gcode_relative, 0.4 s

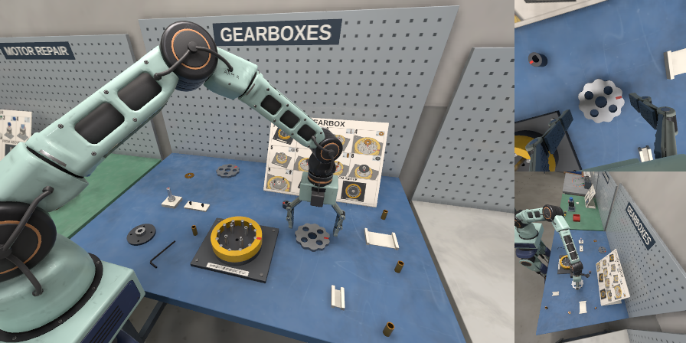R 452 -400 44, 0 0 -100, 2 -100 0, 120. Base. Camera -81 -398 584, 80 25 -54, 28 -96 -3

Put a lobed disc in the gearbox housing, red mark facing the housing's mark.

G91 G1 X0.1 Y-0.2 Z-8.4 A-0.2 B0.1 C0.0 S120.0
